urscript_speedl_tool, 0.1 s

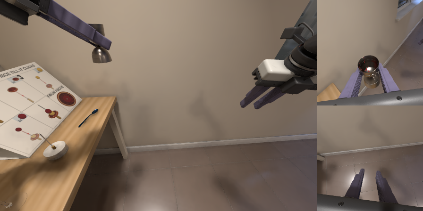R 330 221 307, 8 91 40, 98 0 -21, 34. L -159 33 334, 52 58 62, 77 0 -64, 44. Base. Head 3 36. Camera 419, 0 59 80, 100 0 0

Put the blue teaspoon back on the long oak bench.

speedl(in_tool([0.000, 0.000, 0.000, 0.00, 0.00, 0.00]), a=5) # right
rq_move(188) # right
speedl(in_tool([0.000, 0.000, 0.000, 0.00, 0.00, 0.00]), a=5) # left
rq_move(188) # left
set_base([0.129, 0.004, 0.25])
set_head([0.00, 0.00])
